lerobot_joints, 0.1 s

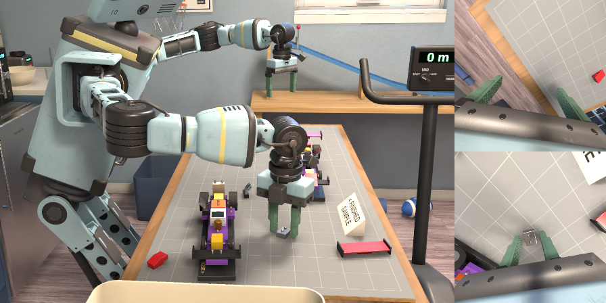R joints 108 73 -89 79 89 -85 -48, 488 -556 24, 0 0 -100, 81 -58 0, 38. L joints 125 35 -96 72 -82 94 -17, 604 260 142, 0 0 -100, -80 -60 0, 110. Torso joints 436. Base. Camera 334 -1452 528, 4 94 -34, 100 -4 -1
{"right_j1.pos": 107.7, "right_j2.pos": 72.8, "right_j3.pos": -89.5, "right_j4.pos": 79.4, "right_j5.pos": 89.3, "right_j6.pos": -85.0, "right_j7.pos": -47.8, "right_grip.pos": 34, "left_j1.pos": 124.6, "left_j2.pos": 35.0, "left_j3.pos": -95.6, "left_j4.pos": 71.5, "left_j5.pos": -81.5, "left_j6.pos": 93.7, "left_j7.pos": -17.1, "left_grip.pos": 100, "t1.pos": 436.5, "forward.pos": 0.0, "left.pos": 0.0, "turn_left.pos": 0.0}

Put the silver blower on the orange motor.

{"right_j1.pos": 107.7, "right_j2.pos": 72.8, "right_j3.pos": -89.5, "right_j4.pos": 79.3, "right_j5.pos": 89.3, "right_j6.pos": -85.0, "right_j7.pos": -47.8, "right_grip.pos": 0, "left_j1.pos": 124.6, "left_j2.pos": 35.0, "left_j3.pos": -95.6, "left_j4.pos": 71.5, "left_j5.pos": -81.5, "left_j6.pos": 93.7, "left_j7.pos": -17.1, "left_grip.pos": 100, "t1.pos": 436.5, "forward.pos": 0.0, "left.pos": 0.0, "turn_left.pos": 0.0}
